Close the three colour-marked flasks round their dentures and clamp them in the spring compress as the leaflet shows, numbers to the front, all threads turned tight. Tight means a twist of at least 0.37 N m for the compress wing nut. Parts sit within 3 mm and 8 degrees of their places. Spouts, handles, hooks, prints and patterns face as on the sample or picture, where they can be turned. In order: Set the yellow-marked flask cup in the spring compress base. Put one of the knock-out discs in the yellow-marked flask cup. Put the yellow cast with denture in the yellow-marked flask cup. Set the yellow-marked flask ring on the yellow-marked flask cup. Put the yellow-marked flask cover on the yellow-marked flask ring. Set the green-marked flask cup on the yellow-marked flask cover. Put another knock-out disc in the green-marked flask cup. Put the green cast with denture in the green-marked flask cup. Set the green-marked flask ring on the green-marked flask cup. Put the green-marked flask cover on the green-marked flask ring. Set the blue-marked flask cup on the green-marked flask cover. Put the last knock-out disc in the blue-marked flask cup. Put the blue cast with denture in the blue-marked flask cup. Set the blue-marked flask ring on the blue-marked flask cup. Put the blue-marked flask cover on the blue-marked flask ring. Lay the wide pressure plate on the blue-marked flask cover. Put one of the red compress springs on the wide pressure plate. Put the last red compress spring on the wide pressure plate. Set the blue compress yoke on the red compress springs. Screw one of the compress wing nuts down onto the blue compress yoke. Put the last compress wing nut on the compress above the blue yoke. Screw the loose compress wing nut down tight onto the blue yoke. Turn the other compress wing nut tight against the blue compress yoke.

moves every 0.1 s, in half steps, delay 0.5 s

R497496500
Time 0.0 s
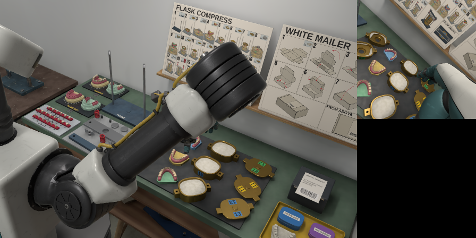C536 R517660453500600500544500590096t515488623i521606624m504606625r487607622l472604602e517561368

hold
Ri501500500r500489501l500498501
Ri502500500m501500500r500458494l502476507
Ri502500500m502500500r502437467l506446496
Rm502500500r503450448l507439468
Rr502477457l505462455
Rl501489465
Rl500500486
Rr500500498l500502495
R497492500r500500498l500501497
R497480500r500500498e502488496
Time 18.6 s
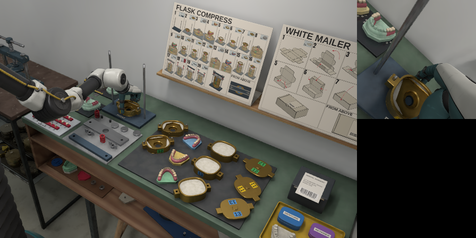C536 R452715572500600499543500590078t515501625i524595626m506593625r490542556l478541551e402654481

R498500499t501525499i499487501m500487499
R498496499t500501500i501500500m500500501r500499500
Rt500498500i501502500m500502500
Rt500497500i500504500m500504500
Rt500495500i500506500m500508499r500499502l500499501
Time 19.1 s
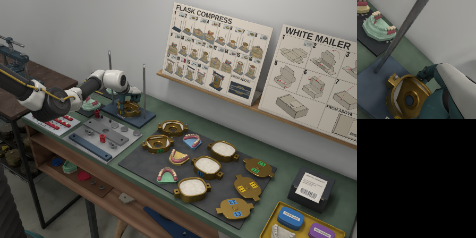C536 R452716572501600500543500590078t515501625i523595625m506593625r490543556l478541551e402654481

Rt500495500i500504500m500507500r500497503l501497503
Rt500497500m500504500r500499506l501498505
hold
Rr500500503
R498486499r500500502l500500502
R497468497500502500500r500500502
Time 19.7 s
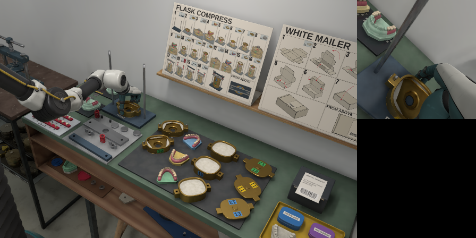C536 R452716572500600499543500590091t515494624i523601625m506599625r490541557l478541551e402654481

R494458487500512500500r500500502l500500502
R487458470500526500500r500500502
R478468454500544500500t500512500i500487500m500488500r500500502l501500502
R472474441500556500500
R469480436500562500500t500510500i500489500m500488500
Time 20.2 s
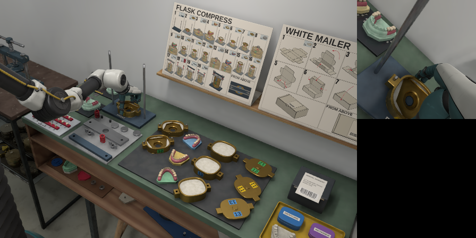C536 R452715572500600499543500590094t515493624i524601625m506602625r490540563l478539557e402654481

R468484432500566500500t500509500i500489500m500488500
R468486434500566500500t500511500i500488500m500488500
R468488432500568500500t500510500i500489500m500488500
R472490440500560500500t500509500i500495500m500490500
R475492451500548500500t500509500i500495500m500495500
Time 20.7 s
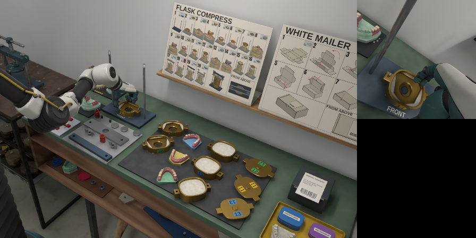C536 R448708563500600499568500574072t515503625i523589625m506591625r490540566l479539559e403657471

R484494467498532501500t500502499m500498499
Rt501516496i499488498m500491497r500500498l500500498
R497498497498506501500t500506499i500497500m500497500r500500499l500501500
Rt501519496i499492498m500492498r500500498l500501499
Rt499494502i501504501m501504502r500500501l500500501
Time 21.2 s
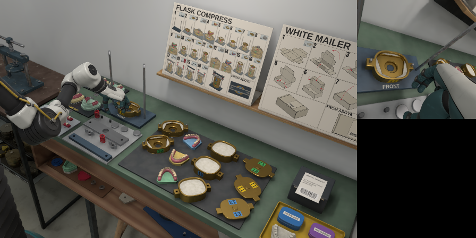C536 R441705548500600501595500531043t515517625i523576626m506574625r490540566l479539559e398661461

hold
hold
Rm500502500
hold
hold
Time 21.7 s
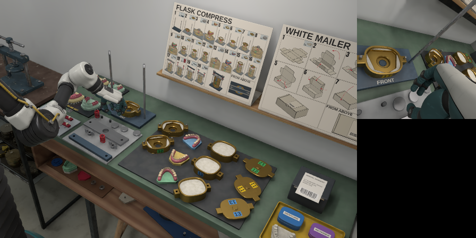C536 R440705545500600500598500520017t516533622i523566624m506566624r490540564l479540558e396662461

R498498501500488500500
R500502500500476500500
R500514500500466500500
R500528500500466500500
R500540500502472499500
R500548500502482499500
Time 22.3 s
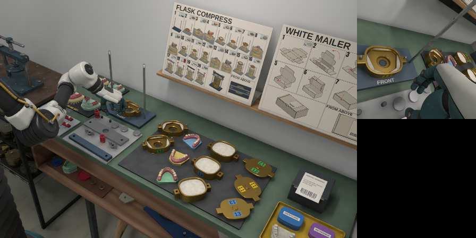C536 R440705545500600500598500521034t515522625i524571626m507572625r490540566l478539559e396662461

R498548501
R498542501
R498532501500500500500
R498526501
hold
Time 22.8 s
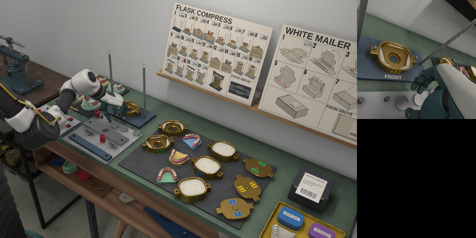C536 R441711545500600500590500543034t515522625i524571626m507572625r490540566l478539559e399661456

R498504501
hold
hold
R498498501t501507500i500494500m500495500
R498496501
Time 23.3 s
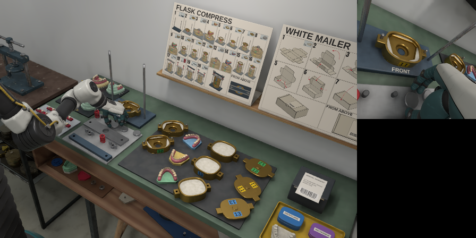C536 R441720545500600500589500545034t515522625i524571626m507572625r490540566l478539559e395663456

Ri500494500m500495500
Rt500502500i500499500m500495500
Rt501506498i499497499m500499499
Rt501508498i499496499m500498499r500500498l501500498
Rm500499499r500500497
Rl501500497
